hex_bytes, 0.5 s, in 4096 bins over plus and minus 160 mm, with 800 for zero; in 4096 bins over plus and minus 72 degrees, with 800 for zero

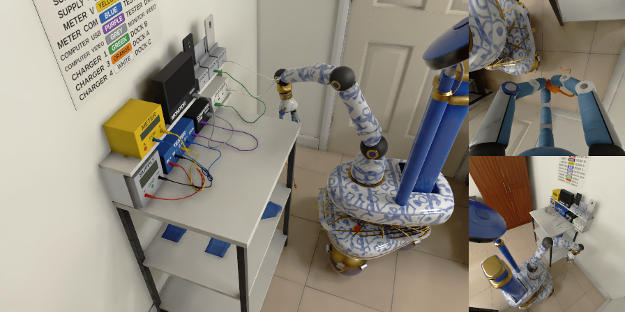R 229 1136 1448, 20 95 -26, -59 33 74, 12, tips 0 -11 144, 15 7 146, -13 5 146. Base. Camera 1749, -3 67 74, 100 4 0

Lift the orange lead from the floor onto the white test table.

7F77F17DD808809811FFF800800800800800800800800800800800800
